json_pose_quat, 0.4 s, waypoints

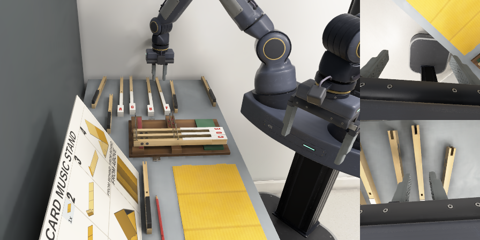R 186 -624 834, 0 0 -100, -85 53 0, 32. L 428 145 1057, 0 0 -100, 0 -100 0, 110. Base. Camera 1021 337 1444, -60 -59 -54, -73 68 7
{"right": {"position": [0.186, -0.624, 0.834], "rotation": [0.000, 0.485, -0.875, -0.001], "gripper": 0.032}, "left": {"position": [0.428, 0.145, 1.057], "rotation": [0.001, 1.000, 0.000, 0.000], "gripper": 0.110}, "base": [0.000, 0.000, 0.000]}

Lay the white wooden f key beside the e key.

{"right": {"position": [0.186, -0.624, 0.808], "rotation": [0.001, 0.486, -0.874, -0.001]}, "left": {"position": [0.428, 0.144, 1.057]}}
